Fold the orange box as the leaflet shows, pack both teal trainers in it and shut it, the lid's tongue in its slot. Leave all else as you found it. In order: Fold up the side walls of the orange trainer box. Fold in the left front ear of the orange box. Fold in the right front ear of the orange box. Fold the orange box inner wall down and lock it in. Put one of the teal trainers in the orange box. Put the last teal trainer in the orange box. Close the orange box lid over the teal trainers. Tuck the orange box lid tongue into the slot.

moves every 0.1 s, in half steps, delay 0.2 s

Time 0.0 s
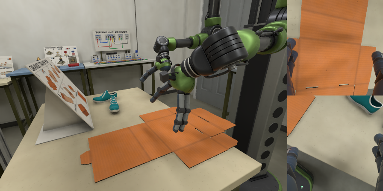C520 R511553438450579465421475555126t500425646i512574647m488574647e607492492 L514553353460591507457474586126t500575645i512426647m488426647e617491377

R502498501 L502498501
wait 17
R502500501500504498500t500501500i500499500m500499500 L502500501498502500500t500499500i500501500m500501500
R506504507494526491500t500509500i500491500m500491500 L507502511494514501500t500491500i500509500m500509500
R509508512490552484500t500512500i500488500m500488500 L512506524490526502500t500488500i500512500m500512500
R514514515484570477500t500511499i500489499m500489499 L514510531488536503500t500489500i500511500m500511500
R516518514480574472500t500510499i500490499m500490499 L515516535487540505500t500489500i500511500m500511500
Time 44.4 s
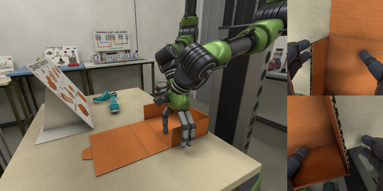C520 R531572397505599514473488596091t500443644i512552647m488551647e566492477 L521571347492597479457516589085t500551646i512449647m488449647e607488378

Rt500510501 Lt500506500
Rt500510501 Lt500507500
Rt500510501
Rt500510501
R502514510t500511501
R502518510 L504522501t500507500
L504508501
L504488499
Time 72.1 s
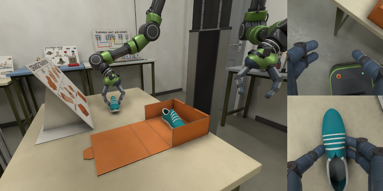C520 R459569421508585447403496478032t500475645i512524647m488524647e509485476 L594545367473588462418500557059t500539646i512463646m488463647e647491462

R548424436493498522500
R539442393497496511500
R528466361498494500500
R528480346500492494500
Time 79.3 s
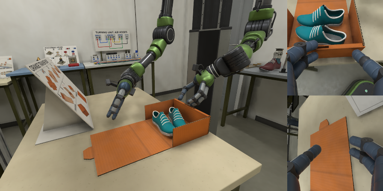C520 R468563373465560428468564569049t500467646i512532647m488532647e530491478 L541559389431567472470508595059t500539646i512463646m488463647e643492446

R506520492 L508522506
R503510495 L515520509
L521520511
L524518512m500499501
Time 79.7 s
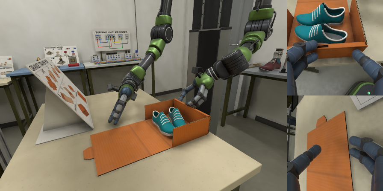C520 R469567372465560428468565569049t500467646i512532647m488532647e527490473 L541560388430565470470511595059t500539646i512462646m488463646e643492445

Li500501501
L515516509508498498500
hold
Li500502502
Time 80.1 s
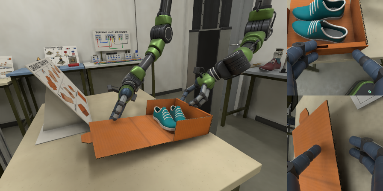C520 R469567371465560428468565569049t500467646i512532647m488532647e526489473 L544561389430565470470511595059t500539646i512461646m488463647e644492447

hold
hold
Li500502501
hold
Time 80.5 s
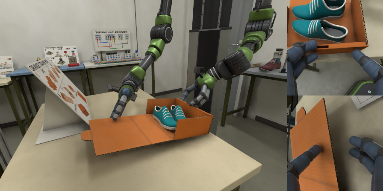C520 R469567371465560428468564569049t500467646i512532647m488532647e527489473 L544561390430565470470511595060t500539646i512462646m488462647e645492447

R505498495
R509498485
R512500476 Li500502502
R513500472
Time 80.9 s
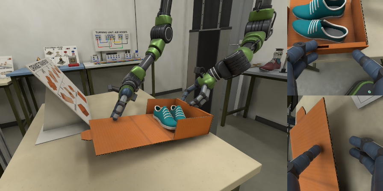C520 R469567371465560428468565569049t500467646i512532647m488532647e527490473 L544561390430565470470511595059t500539646i512462646m488462647e645492447

R514498476501494504500 L503516503
R513494488503482512500 L501516504
R512492499504472517500 L500516502i500502501
R509490504505466519500 L499514502
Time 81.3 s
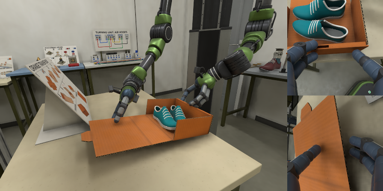C520 R471567367466560428466564569049t500467646i512532647m488532647e526489470 L544561389430565470469511595059t500539646i512462647m488462647e645492447

R510490506505464521500 L499514502
R510492506505464521500 L498514500m500501500
R512492507505464521500 L498514500m500501500
R510492508505466521500 L496514501
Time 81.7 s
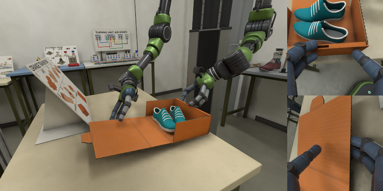C520 R473566367473558423446557562049t500467646i512533647m488532647e524488470 L543561389431565470469511595059t500539646i512462647m488462647e644492446

R510492508505466521500 L496514501i500502500
R508492506505464521500i500498500 L494514501
R513486509506466523500
R522476513506468530500i500496500 Lm500500501
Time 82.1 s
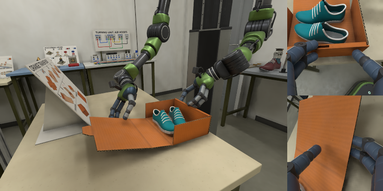C520 R475564368482558421428547551050t500467646i512535647m488532647e522488470 L542561388431566470469511594059t500539646i512463647m488463646e643492446

R529468517505470534500i500496499 L499514502
R532464521503470536500i500495499 Li500501500
R534462520503470536500 Lm500500502
R534464520503470536500i500495499
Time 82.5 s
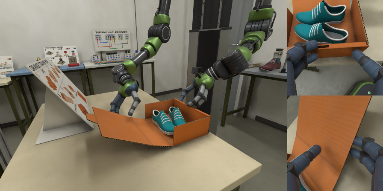C520 R479560370487558420412531537050t500467646i512535647m488532647e523489472 L541561388431566470469511594059t500539646i512463647m488462645e643492445

R534466520504472538500i500495499
R534470520504472538500i500495499
R536476520504474540500
R538482521504476540500i500496500 Lm500501503
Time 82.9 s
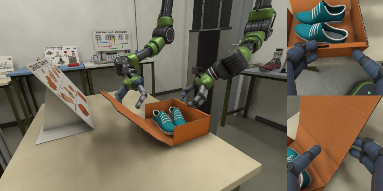C520 R485554374488557419403509521049t500467646i512533646m488532647e530491478 L541561388431566470469511594059t500539646i512463647m488462646e643492445

R538486521506476540500i500496500
R539488523506476540500
R539488523506476540500
R539490523505478542500i500498500
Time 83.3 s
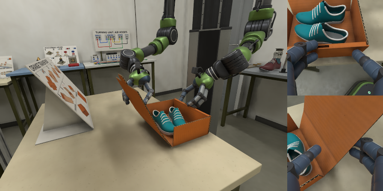C520 R491551377486556419401486507048t500467646i512531646m488532647e536492484 L541561388431566470469511594059t500539646i512463647m488462646e643492445

R537490522505478542500
R534490520507478542500 Lm500500503
R530494519508476539500
R527500518512476538500i500499500 Li500501499
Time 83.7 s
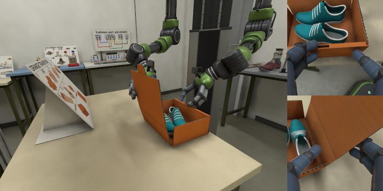C520 R497549381483556419408462493048t500467646i512531647m488532647e542492490 L541561388431566470469511594059t500539646i512463647m488462646e643492445

R523504517514476538500
R520504515514476538500
R520504515514476538500
R520504515514476538500i500499499
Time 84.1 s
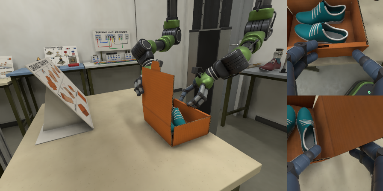C520 R502549384482557420421443477048t500467646i512532647m488532647e545492495 L541561388431566470469511594059t500539646i512463647m488462646e643492445

R520506515518476537500
R521508517521474534500
R521512517524474531500 Li500501498
R521516517528474528500
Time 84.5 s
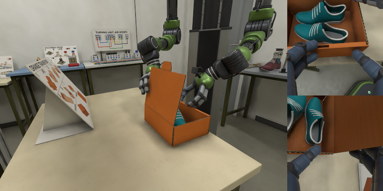C520 R505550387480560423440430461049t500467646i512534646m488532647e546492498 L542561388432566470469511594059t500539646i512463647m488462646e643492445

R523518517529474525500 Lm500500503
R523518517529472525500t500497500i500495500
R520514513524478521500i500494500 L503500503
R512508507516486513500 L503478503
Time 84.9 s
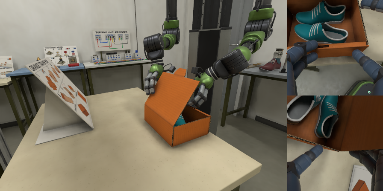C520 R509552390481569430459430442047t500470645i512535646m488532647e545492498 L541561388432567470469511594059t500539646i512462647m488462646e643492445

Ri500494500 L507462496516500504500
R502502501t500501500i500494499 L513452484527498510500
L521458478538498511500i500500501
L525466475542498510500i500499501m500501499
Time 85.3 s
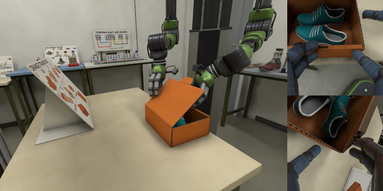C520 R511554391482573434469432433050t500466646i512533647m488532647e544492497 L542557388431568473469506595059t500539646i512463645m488462649e643492446

L524470471542498510500m500500498
L524472471542498510500m500500498
L523474469542498510500
L525474469542498510500
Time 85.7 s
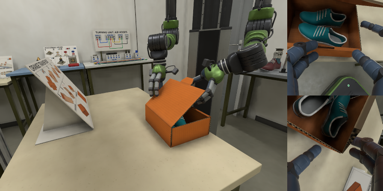C520 R511554392482573435469433433048t500467646i512532646m488532647e544492497 L546551384428568489468481593059t500539646i512463646m488463648e640492442

Ri500496500 L525474467542498510500
L525474467542498510500
L525476467542498510500
L526476466542498510500
